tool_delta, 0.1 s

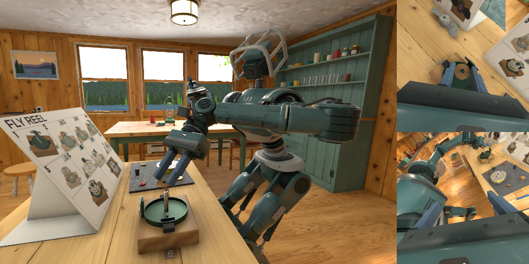R 12 18 1049, 25 43 -87, -96 23 -16, 110. L -75 181 404, -47 68 -56, -77 -1 64, 35. Base. Camera 305, 0 18 98, 100 -1 0

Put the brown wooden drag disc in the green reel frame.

L497498503500500500490 B500500500
